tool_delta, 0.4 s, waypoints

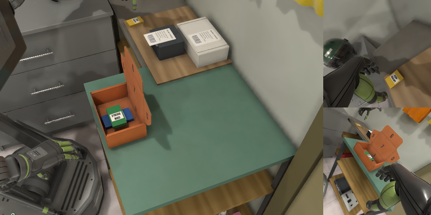R -304 827 488, 13 98 17, 60 -21 77, 70, tips 15 4 125, 21 89 126, 4 89 125, -13 90 122, -27 91 109. L -141 831 1284, -1 100 -1, 37 -1 -93, 64, tips 15 -8 124, 21 -86 125, 4 -86 125, -13 -87 121, -27 -88 109. Base. Camera 1728, -1 77 64, 100 1 0

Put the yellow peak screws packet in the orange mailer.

R500500500500500500500t500501500i500500500r500500500l500500500 L519481515501501488501t500500500i500500500m501499500r500500500 B500500500
